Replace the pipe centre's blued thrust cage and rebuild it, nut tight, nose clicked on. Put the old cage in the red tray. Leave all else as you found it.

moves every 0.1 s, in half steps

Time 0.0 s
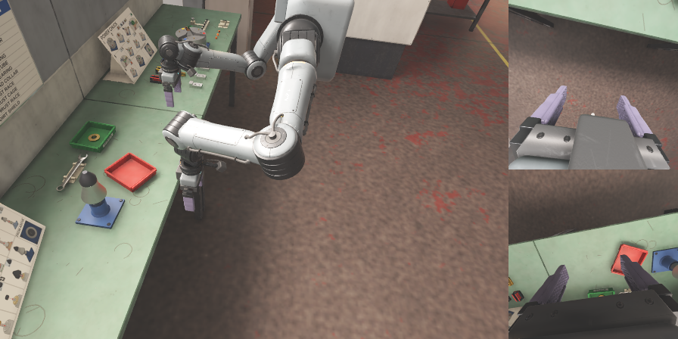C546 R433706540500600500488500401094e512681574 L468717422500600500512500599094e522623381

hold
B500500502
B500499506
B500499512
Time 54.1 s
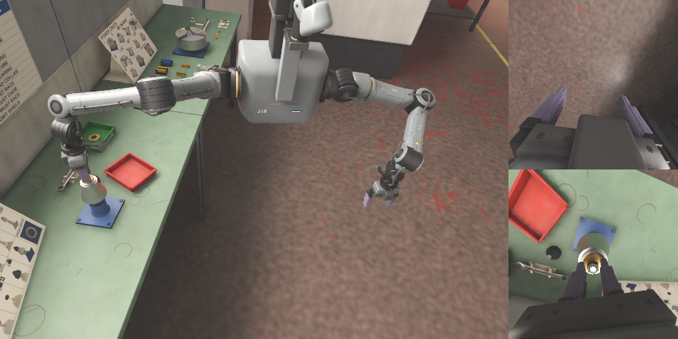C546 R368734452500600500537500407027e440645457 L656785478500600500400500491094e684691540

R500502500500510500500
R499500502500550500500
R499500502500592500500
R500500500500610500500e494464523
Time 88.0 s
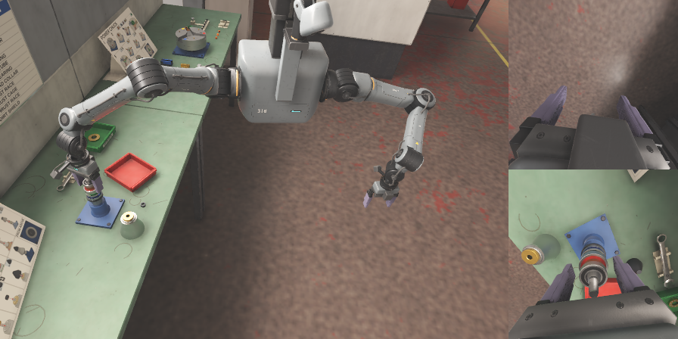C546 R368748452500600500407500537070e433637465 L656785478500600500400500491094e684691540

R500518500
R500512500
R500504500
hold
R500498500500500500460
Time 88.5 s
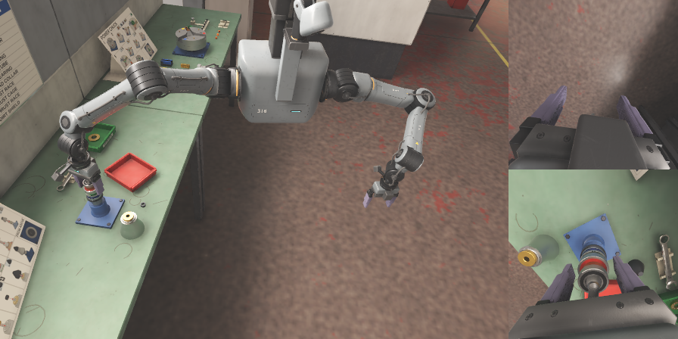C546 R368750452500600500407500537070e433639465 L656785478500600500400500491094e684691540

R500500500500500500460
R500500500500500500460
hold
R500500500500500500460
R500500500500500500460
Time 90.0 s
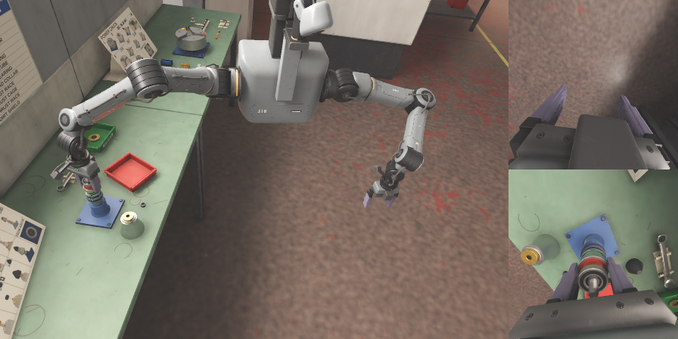C546 R368747452500600500407500537050e433637465 L656785478500600500400500491094e684691540

R501426498
R501418496
R501422491
R508442471
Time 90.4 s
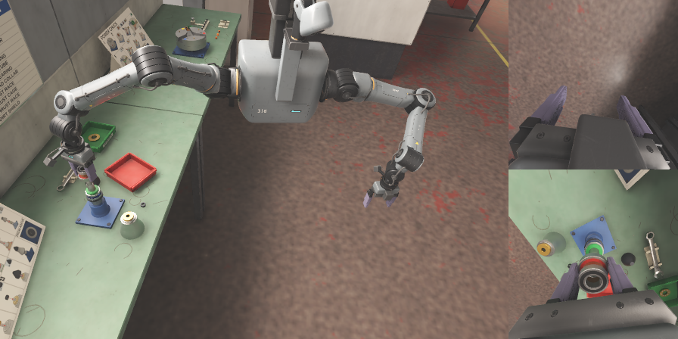C546 R369730452500600500407500537050e438628469 L656785478500600500400500491094e684691540

R516466448500496500500
R524488422500494500500
R529506408500494500500
R529520408500494500500e504522481
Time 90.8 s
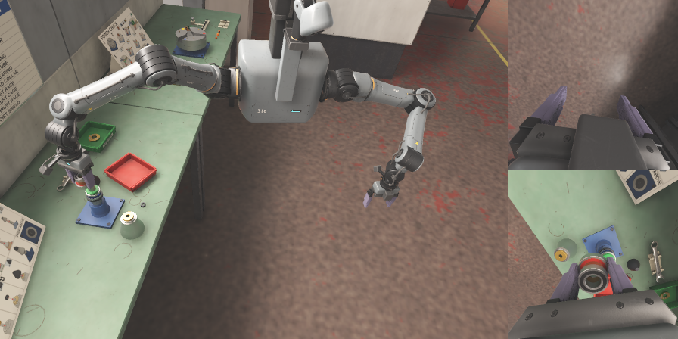C546 R374727436500600500406500534050e440629467 L656785478500600500400500491094e684691540

R527530419499494502500e499528480
R521546434499494502500e497536476
R516560448500494500500
R512576462498494499500
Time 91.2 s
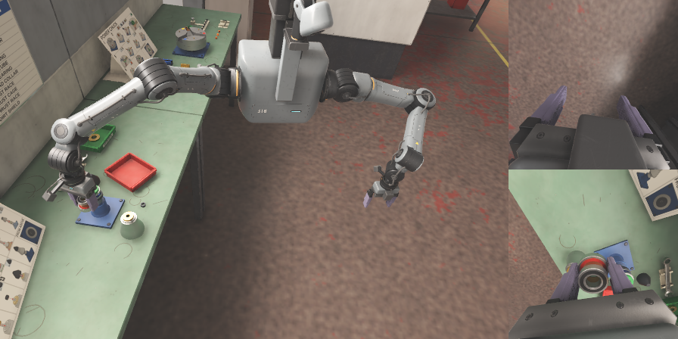C546 R379737421500600501404500530050e439637461 L656785478500600500400500491094e684691540

R508588474497494501500
R505598482499494502500
R506602485500494500500
R505602486500494500500
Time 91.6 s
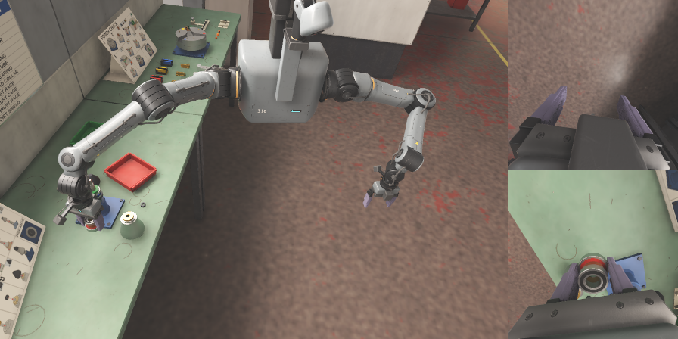C546 R380758416500600501403500525050e437652456 L656785478500600500400500491094e684691540

R502598487499494502500e495590479
R501584488497494501500e500588483
R503564492e498570492
R501532496500498500500e499540497
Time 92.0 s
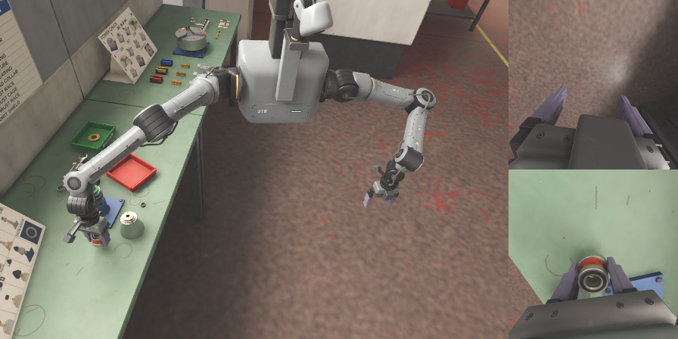C546 R381776414500600500402500522050e436670453 L656785478500600500400500491094e684691540

R498508499e499510497
hold
hold
hold
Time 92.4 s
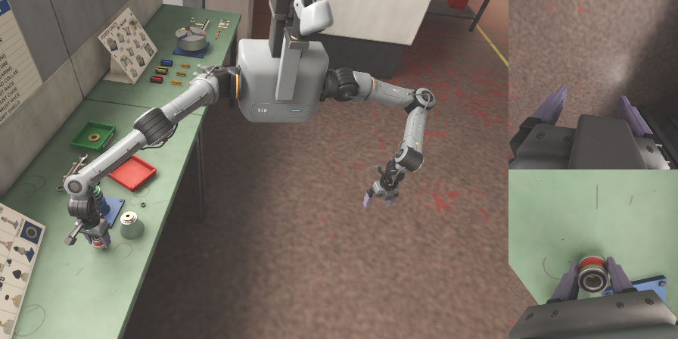C546 R381779413500600500402500521050e436671453 L656785478500600500400500491094e684692540

hold
R498506499
R498516499
R500520500e501528498
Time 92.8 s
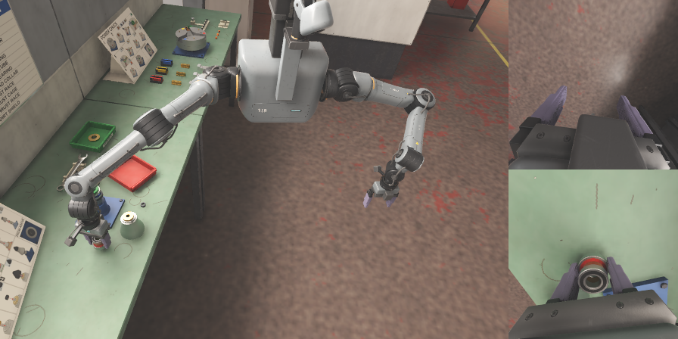C546 R381781413500600500402500521050e435673453 L656785478500600500400500491094e684691540

R499518497
R499518497
R497518501500500500517
R499512502
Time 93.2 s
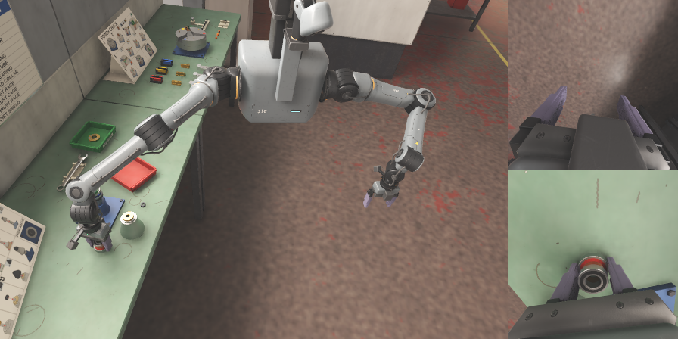C546 R381785413500600500402500521050e434679453 L656785478500600500400500491094e684691540

hold
hold
hold
hold
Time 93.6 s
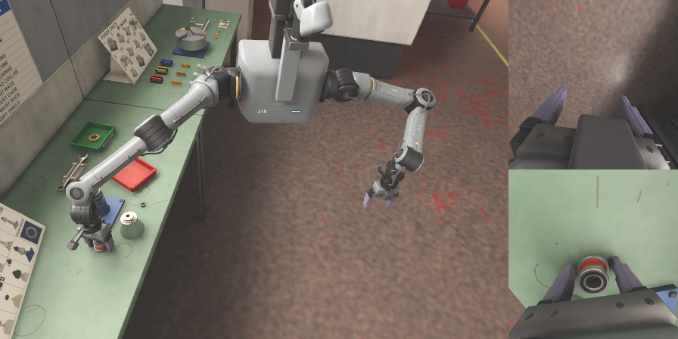C546 R381785413500600500402500521067e434679453 L656785478500600500400500491094e684691540

R500468500e511490491
R501434498e521466488
R501410496e522444486
R500398500500502500503e522432493
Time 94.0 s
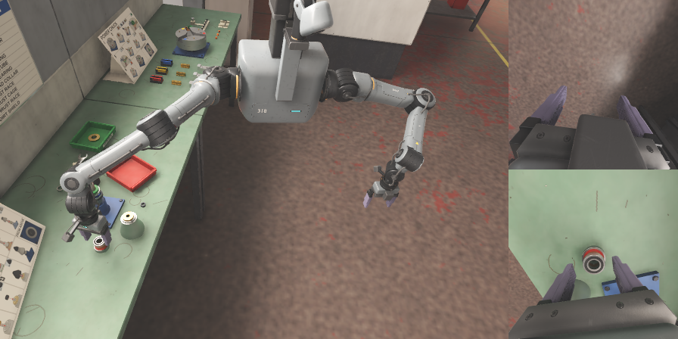C546 R381773413500600500402500521067e438672451 L656785478500600500400500491094e684691540

R498392503497506501500e524426497
R497394508496514502500e525420503
R494394513489534505500
R490396518483550510500
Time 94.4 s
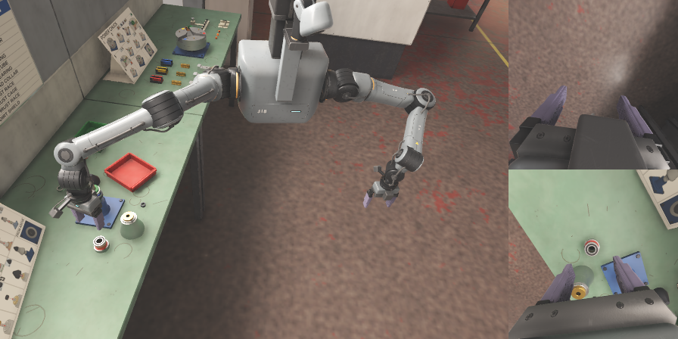C546 R380746415496600493408499539070e445654451 L656785477500600500400500491094e684691540

R487402525479558512500
R483412535479558512500
R478430550483558515500
R473448564486558517500
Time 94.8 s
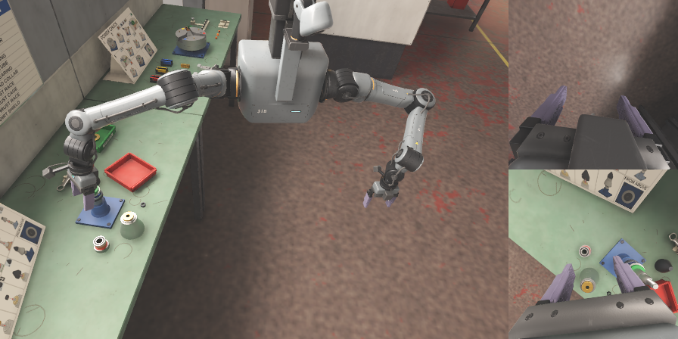C546 R376729424479596484434499575070e457637454 L656785478500600500400500491094e684691540

R471468582488558521500
R466482596490558522500
R465494600490558522500
R467508594491556520500e522506493
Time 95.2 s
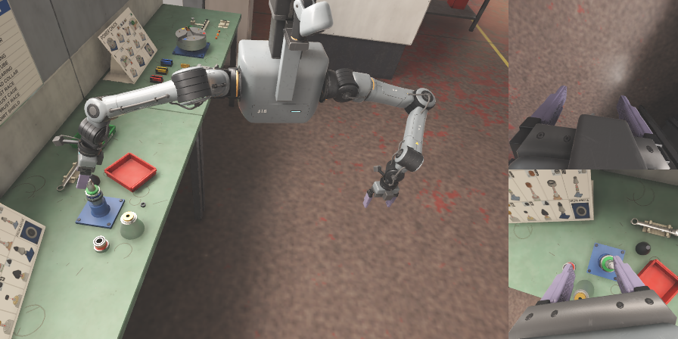C546 R368725445458590489474499596070e467633454 L656785478500600500400500491094e684691540

R478540567495538514500e502522487
R488568535498516506500e486538481
R495576514501504503500e482544480
R499566504
